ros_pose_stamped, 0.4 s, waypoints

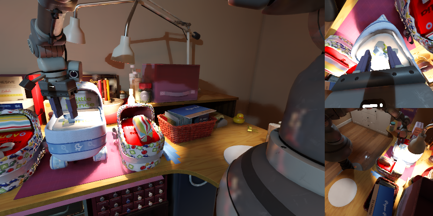R 690 -119 200, 5 -17 -98, 96 27 0, 47. Camera 179 246 373, 36 -90 -26, -92 -38 2
pose: {position: {x: 0.6897, y: -0.1195, z: 0.2005}, orientation: {x: 0.600, y: 0.795, z: -0.052, w: 0.070}}
gripper: {position: 0.0465}

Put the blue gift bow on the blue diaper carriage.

pose: {position: {x: 0.6799, y: -0.0854, z: 0.2601}, orientation: {x: 0.600, y: 0.795, z: -0.053, w: 0.070}}
